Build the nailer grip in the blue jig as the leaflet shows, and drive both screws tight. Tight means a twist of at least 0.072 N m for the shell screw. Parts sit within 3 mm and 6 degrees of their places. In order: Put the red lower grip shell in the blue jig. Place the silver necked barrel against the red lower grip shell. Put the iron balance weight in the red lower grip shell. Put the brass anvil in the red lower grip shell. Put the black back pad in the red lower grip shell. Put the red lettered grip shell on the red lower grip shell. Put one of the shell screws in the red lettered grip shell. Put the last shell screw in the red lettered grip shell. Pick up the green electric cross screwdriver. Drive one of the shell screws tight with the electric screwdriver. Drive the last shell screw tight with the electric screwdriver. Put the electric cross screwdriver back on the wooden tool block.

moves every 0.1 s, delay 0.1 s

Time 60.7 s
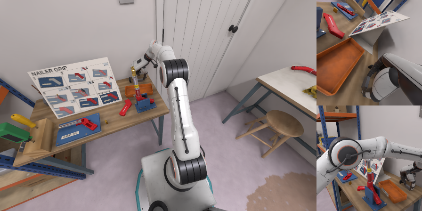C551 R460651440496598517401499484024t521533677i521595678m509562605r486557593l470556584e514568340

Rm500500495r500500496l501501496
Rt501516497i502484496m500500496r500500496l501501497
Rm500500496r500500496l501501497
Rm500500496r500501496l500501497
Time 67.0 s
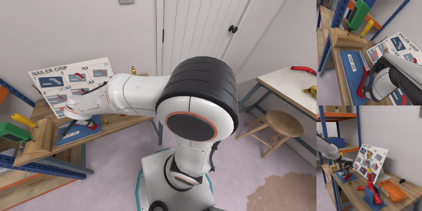C551 R395640329498599514413492548023t521536676i521595678m510564589r485561579l469560572e514531276

R499502499503500495500
R498502500500500495500
R498501501498500496500
R498501501497500497500
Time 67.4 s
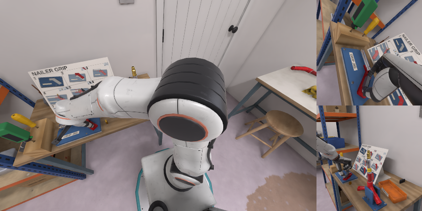C551 R395641329506598519412496548023t521535676i521595678m510564589r485561579l469560572e510532276

hold
hold
hold
Rt501509498i502491498
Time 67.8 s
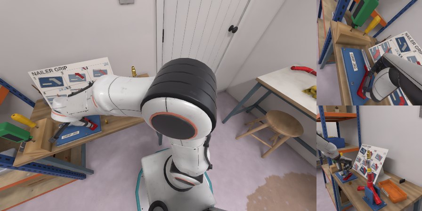C551 R394642329508598516412500548023t520535676i521595678m510564589r485561579l469560572e508532277

Rt500501500i500499500
Rt500499500i500501500
Rt500499500i500502500
Rt500499500i500503500
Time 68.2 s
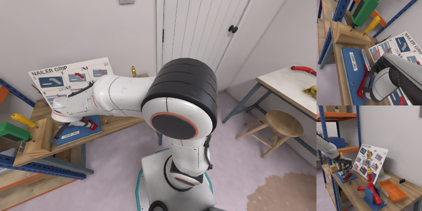C551 R393646330508598516412499547025t520533677i521595678m510564589r485561579l469560572e508537279

Rt500498500i500503500
Rt500493500i500511500m500499505r500498503l500499502
Rt501491500i500513500m500499508r500497508l501497507
Rt501492500i500512500m499499508r500498506l501498505
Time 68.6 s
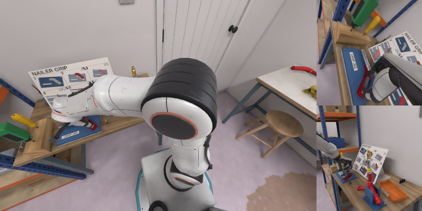C551 R393646330508598516412500547030t520530677i521599678m510564590r485560580l469559572e508537279

Rt502494500i501507500m499500508l501498507
Rt501497500m500499508r500501505l501499506
Rt500502500m500499507r500499508l501499506
Rt500512499i500492500m500499502r500499505l501500502
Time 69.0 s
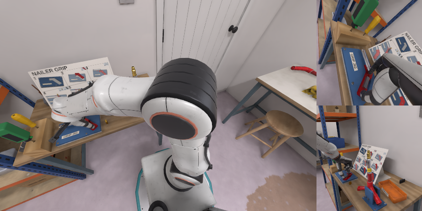C551 R394642329508598516412500548044t522522677i522611678m509562602r486558588l469556581e508532277

Rt501523497i501481498m500500496r500500498l501500497
Rt501517497i501485498
R502494500t501514498i502487498m500500495r500500496l501500496
R502482501499501500500t500513498i501489498m500500496r500501496l500501497
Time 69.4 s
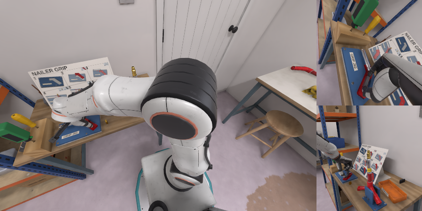C551 R394642329508598516412500548022t522537675i522598677m509562601r486557590l470556581e508532277

R507475503500505500500m500500496r500501496l501501497
R518482506500511500500t499487503i498509503m500500507r500500507l500499506
R526492508500515500500i498512503
R530498510500517500500r500500506l500499505
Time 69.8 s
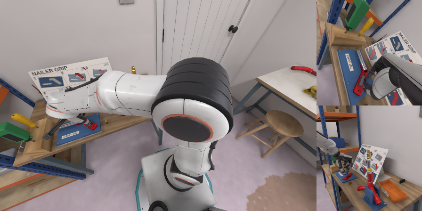C551 R398634330509598515416499555010t522545674i523591676m509561599r486557588l470556580e513531275

R519499506500511500500
hold
R501500500
hold
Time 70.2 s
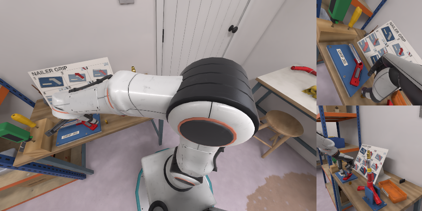C551 R405638334510599513425499567027t521532677i522600678m509561605r486557594l470555585e517535276

hold
R516501504500509500500
R529503508500518500500
R528503509500518501500
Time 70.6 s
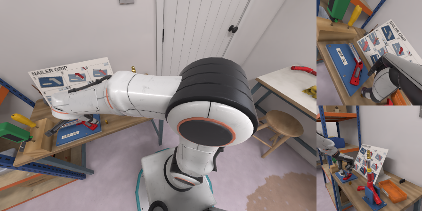C551 R408634333512599512430500571027t521532677i522600678m509561605r486557594l470555585e518531274

R518502506501513500500
R512502504501510499500
R507502502501508499500
R504501501500505499500
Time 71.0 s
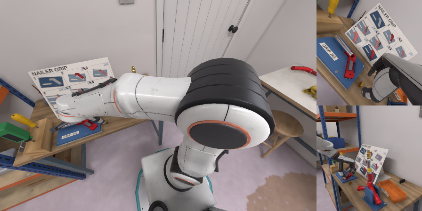C551 R416640337513599510446499584027t521532677i522600678m509561605r486557594l470555585e520535275

hold
hold
hold
hold
hold
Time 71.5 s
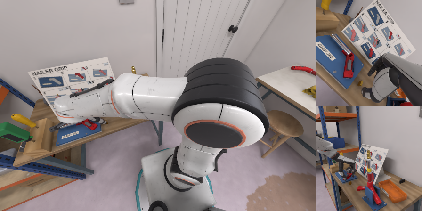C551 R417641337514599509449499586027t521532677i522600678m509561605r486557594l470555585e519535275

hold
R501507500t500502500
R501514501t501509499i501493499m500500499r500500499l500500499
R501517501t500504500i500498500m500500501r499500500l501500500
R501514500t500505499i500496499m500500501
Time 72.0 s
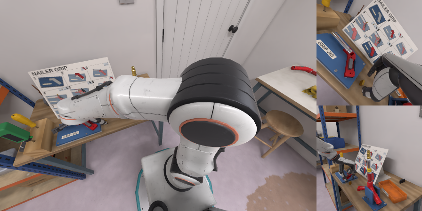C551 R417645337514599509449499586020t522538676i522597678m509561604r486557593l469555584e517535276

R501511500t501513497i501488497m500500497r500500497l501501497
R501510500t500501500i500499500m500501500r501500500l500501500
R501508500t500505499i500496500m500501498r500500498l500500498
R501506500t499491502i499506502m500500502r500500502l500499502
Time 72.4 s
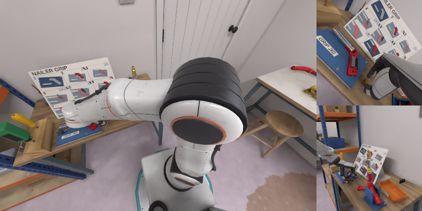C551 R417650337514599509449499586012t522544675i522592677m509562604r486557592l470556583e515536277

hold
R501500500i499504501
hold
hold
Rt500507500i500495500
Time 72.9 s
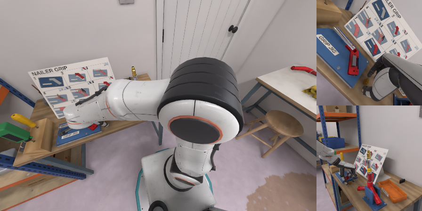C551 R417651337514599509449499586020t521537677i522596678m509561605r486557594l470555585e514536277

hold
Rt500507500i500494500
Rt500505500i500494500
Rt500505500i500494500
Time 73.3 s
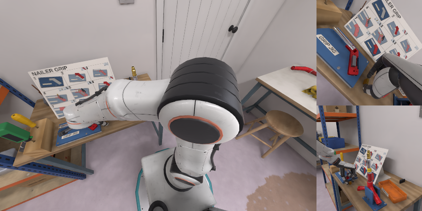C551 R417651337514599509449499586010t521545677i522590678m509561605r486557594l470555585e514536277

Rt500505500i501494500
Rt500505500i501494500
Rt500504498i500495498l501500499
Rt501508497i501492497m500500496r500501496l501501497
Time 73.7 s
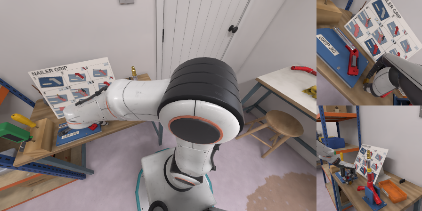C551 R417651337514599509449499586004t521548678i522586679m509561605r486557594l470555585e514536277

Rt501512496i502489496r500500496l501501496
Rm500500495r500500496l501501496
Ri502489497m500500495r500500496l501501496
Rr500500496
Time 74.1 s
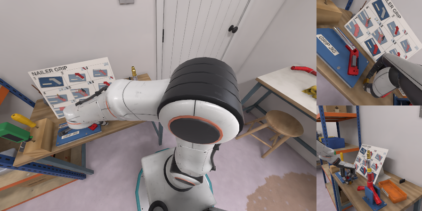C551 R418647336514599509450499587004t521548676i523585678m509562600r486557589l470556580e514531275

Rm500500496r500501496l500501497
Rm500500496r500501496l500500497
R501495500m500500496r499501496l500501497
R501486500m500500496r499501496l500501497
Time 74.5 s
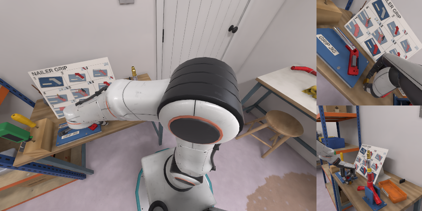C551 R417651337514599509449499586004t521548676i523584678m510562594r486558584l470557576e514536277

R496477501499501501500m500501496l500501497
R488470502496502503500r500502498l500501498
R477470504493504505500m500502498
R465475505490505507500
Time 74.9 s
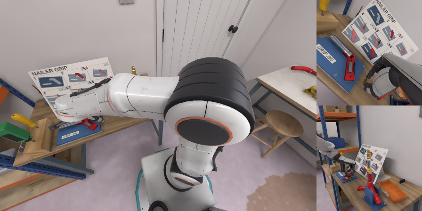C551 R413641338511599505451501587004t521548676i523584678m510563590r486560580l469559573e516535276

R456483505488506508500t502512497r499502499
R453491505488507508500
R457498505489507508500
R464502506491505507500
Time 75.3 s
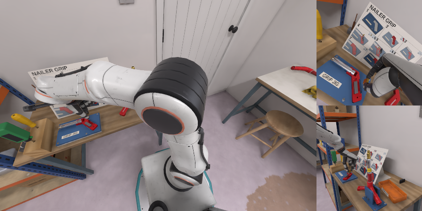C551 R394630338500599488460511591005t522549677i523585678m510564589r485561579l469559572e506533279

R476508505493504506500
R489515502
R498515500
R501508500
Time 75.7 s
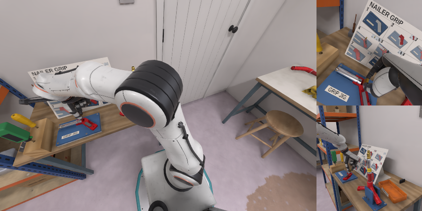C551 R385635339494598479464517592005t522549677i523585678m510564589r485561579l469559572e497537284

hold
hold
hold
hold
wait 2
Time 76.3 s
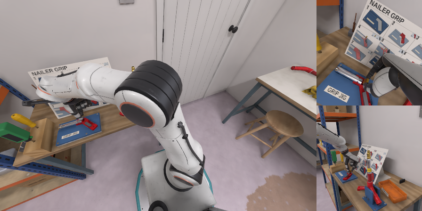C551 R385636339493598480464516592005t522549677i523585678m510564589r485561579l469559572e496537284

R501502499500501500500
R501505499
R500506499
R500504499
R500504499
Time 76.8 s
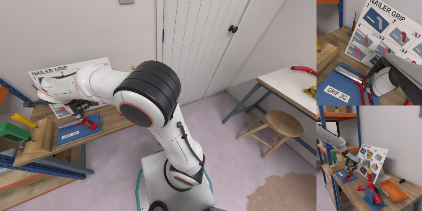C551 R385638339493598480465517592005t522549677i523585678m510564589r485561579l469559572e496537284

R501503499
R501502500501500498500
R500499501502500495500
R498499500504499491500
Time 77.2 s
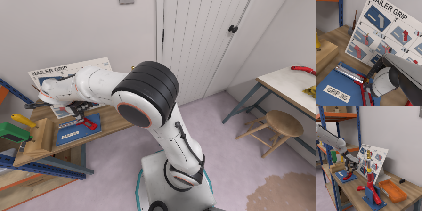C551 R385640339494598480465517592005t522549677i523585678m510564589r485561579l469559572e495538284

R496499499505499488500
R495500499506499487500
R496500498506499486500
R497501497506499488500
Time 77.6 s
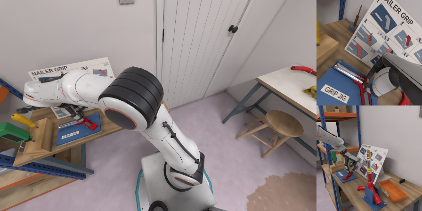C551 R384640339510599487466516593005t522549677i523585678m510564589r485561579l469559572e487542285

R497502497507499491500
R499502496509499497500
R501502495510499502500
R503501495509499504500
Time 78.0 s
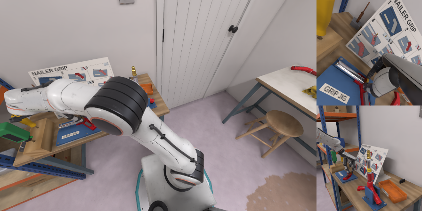C551 R383641339523597497467510594005t522548677i523584678m510564589r485561579l469559572e480545283

R503501496507500505500
R502500497505500503500
R501500499502500501500
hold
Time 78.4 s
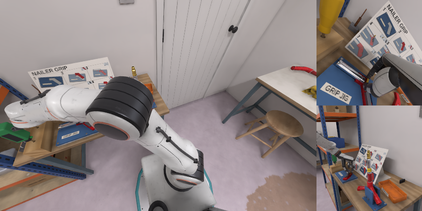C551 R383641338517598508466498594005t522549677i523585678m510564589r485561579l469559572e483543280

hold
Rt502508498i501492498
Rt501503499i500497499
Rt500499500i500501500
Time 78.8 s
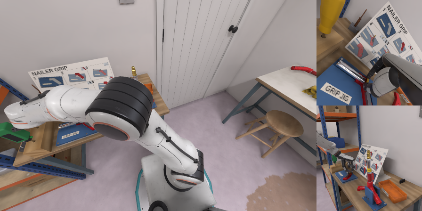C551 R383642338517598508466498594005t522549677i523585679m510564589r485561579l469559572e483543280

Rt500498500i500501500
Rt500498500i500501500
Rt500497500i500502499
Rt500493500i499505499m500499502r500499502l500499502
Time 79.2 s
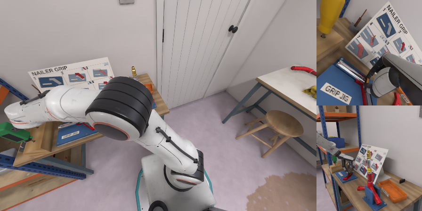C551 R383642338517598508466498594007t521548676i523587679m510564589r485561579l469559572e483543280

Rt500487500i499511499m499501505r500500505l500500504
Rt500486500i499508500m499500507r500497508l500499505
Rt500486501i500503500m499498511r500499504l502496506
Rt499486502r501496506l502496505
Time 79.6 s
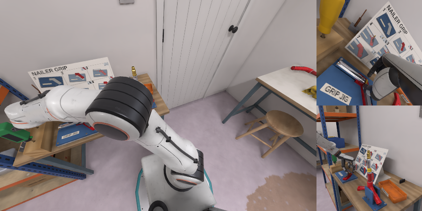C551 R383641338517598508466498594017t522543675i522597678m509565594r486560585l468559576e483543280

R502500498t499486502i499499500m500500503r500498507l501499505
Rt499486503i499499500m500500503r500498504l500501504
Rt499485503m500500503r500500503l500500502
Rr500501501l501500501
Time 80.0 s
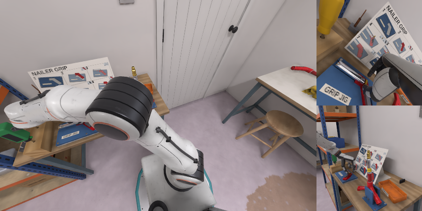C551 R383641338517598508466498594018t522540675i521597678m509562602r486556592l469556583e483543280

R503499498t499491502i500498500m500500502r500501501l501500501
R505490501500499500500t499498501i500496499m500500501r500501500l501500500
R508480506500496500500t500511498i501489498m500500497r500501496l500500497
R516477520499491501500t501520496i502484496m500500495r500500496l501500496
